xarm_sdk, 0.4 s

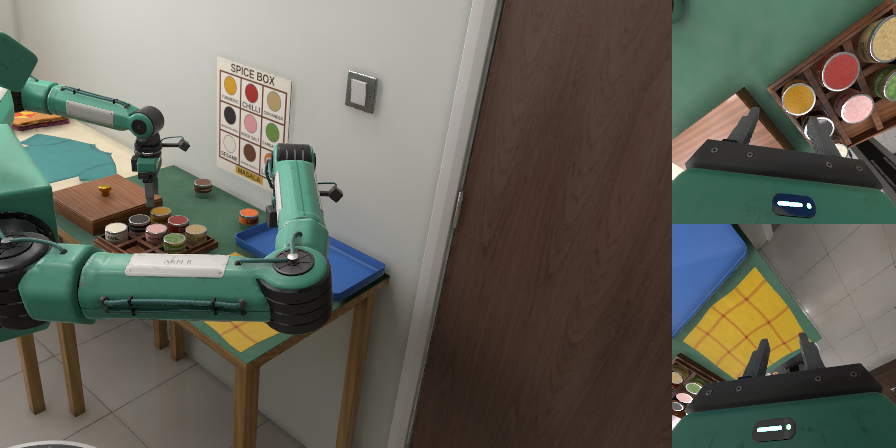R 567 -200 178, 0 0 -100, -27 -96 1, 44. L 496 358 88, 2 -2 -100, -48 -88 1, 72. Camera -32 -1078 814, 56 69 -46, 80 -59 10
right.set_servo_cartesian([566.8, -199.7, 177.9, 179.7, 0.2, -15.8])
right.set_gripper_position(337)
left.set_servo_cartesian([496.1, 357.8, 87.7, 179.5, -1.6, -28.9])
left.set_gripper_position(553)

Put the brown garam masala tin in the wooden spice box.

right.set_servo_cartesian([566.6, -200.0, 177.9, 179.7, 0.2, -15.8])
left.set_servo_cartesian([580.8, 405.8, 87.7, 179.7, -3.0, -28.9])
